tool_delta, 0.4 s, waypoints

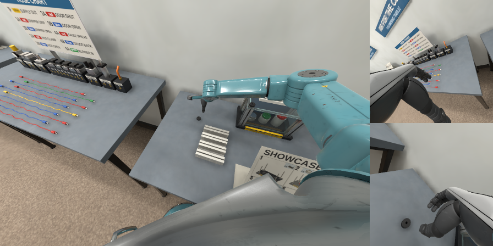R 109 502 511, 0 100 0, 18 0 98, 44, tips 15 18 124, 24 76 125, 6 77 125. L -479 178 142, 0 100 0, 34 0 -94, 96, tips 15 12 123, 21 -106 124, 4 -106 125. Base. Head -20 52. Camera 1390, 0 79 62, 100 0 0

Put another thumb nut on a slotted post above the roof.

R518488565500500458501t500500500i500500500m500500500 L500500500 B500500500
